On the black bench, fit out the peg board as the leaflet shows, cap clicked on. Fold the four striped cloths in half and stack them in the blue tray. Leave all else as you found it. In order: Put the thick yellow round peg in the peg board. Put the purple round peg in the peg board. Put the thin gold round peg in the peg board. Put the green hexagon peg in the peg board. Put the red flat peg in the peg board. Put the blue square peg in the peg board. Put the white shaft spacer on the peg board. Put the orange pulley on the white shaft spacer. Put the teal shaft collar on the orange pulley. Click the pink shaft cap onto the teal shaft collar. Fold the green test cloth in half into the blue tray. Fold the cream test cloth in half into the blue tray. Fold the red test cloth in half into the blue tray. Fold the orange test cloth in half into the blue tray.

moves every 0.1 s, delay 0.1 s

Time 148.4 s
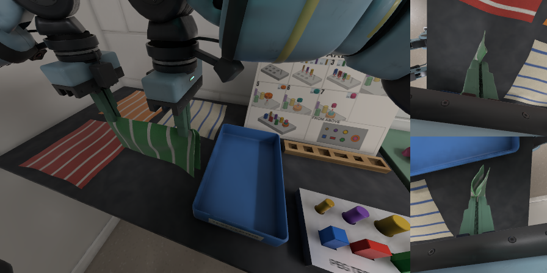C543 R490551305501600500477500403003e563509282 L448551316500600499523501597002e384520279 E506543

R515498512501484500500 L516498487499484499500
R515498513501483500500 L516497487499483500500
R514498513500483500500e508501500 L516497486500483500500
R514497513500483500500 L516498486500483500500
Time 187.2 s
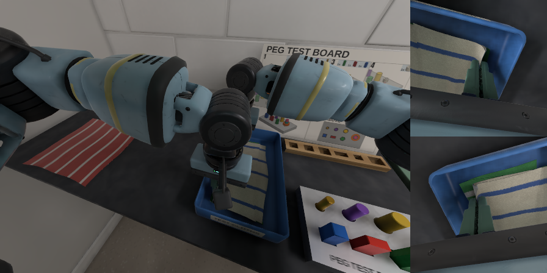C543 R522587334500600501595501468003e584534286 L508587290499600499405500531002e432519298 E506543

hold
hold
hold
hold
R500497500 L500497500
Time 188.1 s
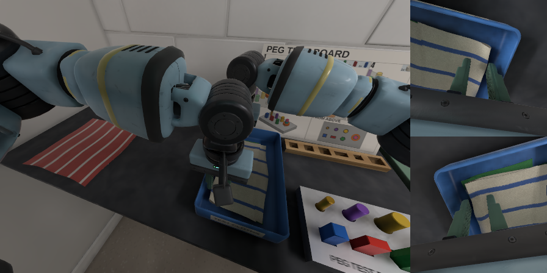C543 R522581334500600501595501468027e584532286 L508581290500600499405500531026e431517297 E506543

R499474500e497484498 L499474500e497485494
R499475500e497486498 L499475500500499500500e497488495
R499478499 L500478500e498490496
R499483500 L500483501e499493497
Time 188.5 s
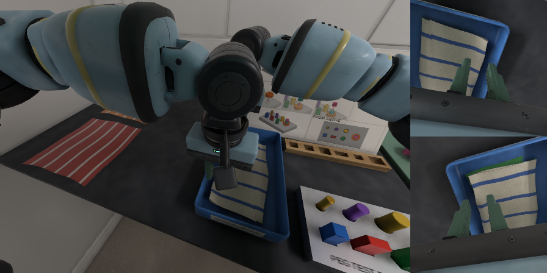C543 R522570334500600501595501468027e582525285 L508571290500600499405500530026e430511295 E506543

R500489500 L500490500e500496498
L500496500e499498499
L500498500e499497499
hold
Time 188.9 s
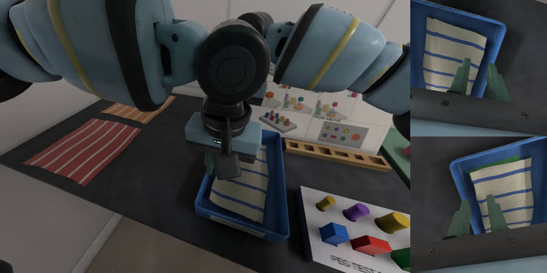C543 R522567334500600501595501468027e582524285 L508568290500600499405500530026e430509294 E506543

hold
B500501501
B502504508
R499500500 B505509522
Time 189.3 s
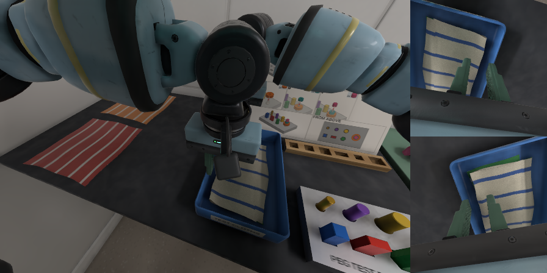C543 R522567334500600501595501468027e581524285 L507568290499600499405500530026e430509294 E506543

R498500501 B507516539
B509523552
B511527562
B512530568
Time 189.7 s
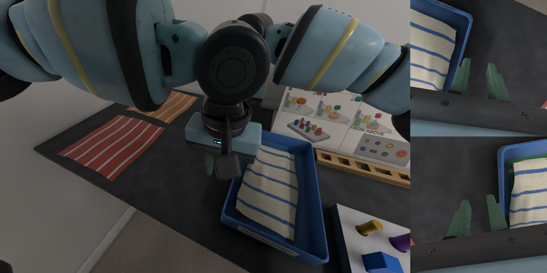C543 R521567334500600501595501468027e581524285 L507568290499600499405500530026e430509294 E506543

B512531571
B512530569
B511526562
B509522552
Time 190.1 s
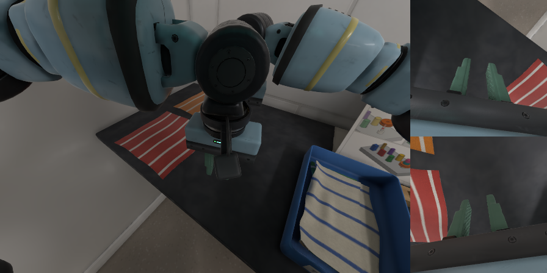C543 R522567334500600501595500468027e582524284 L508568290500600499405500530026e431509294 E506543

B507516539
B504510524
hold
hold
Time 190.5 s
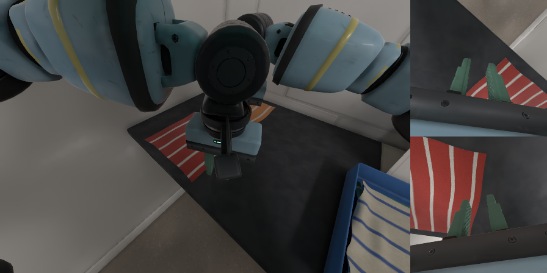C543 R522567334500600501595500468027e582524284 L508568290500600499405500530026e431509294 E506543

hold
hold
hold
hold
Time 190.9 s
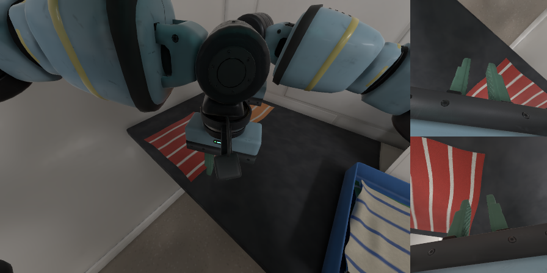C543 R522567334500600501595500468027e582524285 L508568290500600499405500530026e430509294 E506543

hold
R501500500500501500520 L499500501500501500520
R501500501500503500500 L496500502500503500500
R502501501500505500500 L493500504500506500500
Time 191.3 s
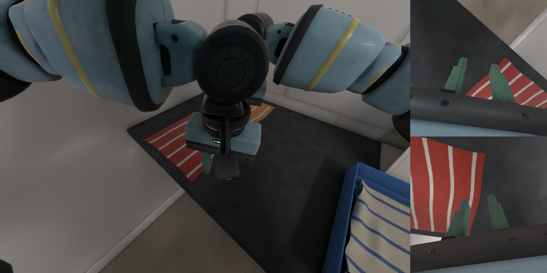C543 R522567334500600501594501466044e582524285 L507568291499600499405500532046e429510294 E506543

R503501502499507500500 L490500505500508500500
R504501502499510500500 L487500507501511500500
R504501502499513500500 L484500510501514499500
R505501502500515500500 L482500512500515500500
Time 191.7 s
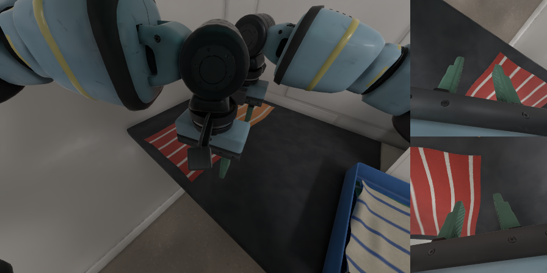C543 R523568335500600500588500453047e582524285 L501568294500600500412500547046e424512294 E506543

R505501501500516500500 L481501514500516500500
R504501500500516500500 L482501515500517500500
R503501499499516500500 L483501516500516500500
R503501498499517500500e503496498 L483500517500516500500e487504498
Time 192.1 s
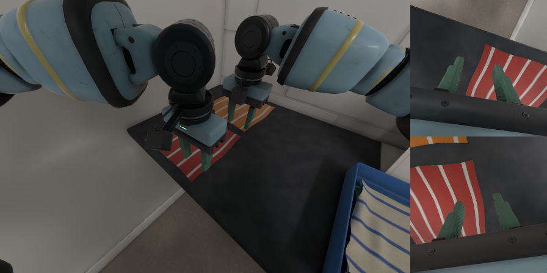C543 R525568335500600500575500433047e583525284 L494568300500600500426500567046e416516294 E506543

R503501497500517500500 L484501517500516500500
R502500497500517500500 L484500517501517500500
R501500496500516500500 L485501518501517501500
R500500496500516500500 L486501519500516501500
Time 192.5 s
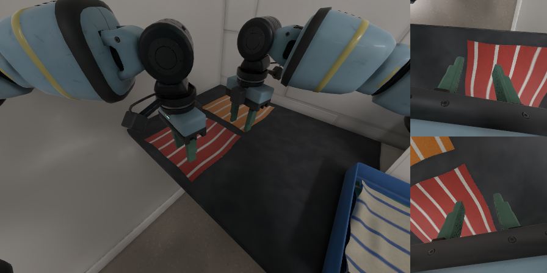C543 R526569334500600500555500417047e585524284 L487569308500600500445500583046e411519294 E506543

R500501496500516500500 L487501519500516500500
R499501495499517500500 L487500519500517500500
R498501495499517500500 L487500520501517500500
R497500495500516500500e500495499 L488501520501516500500
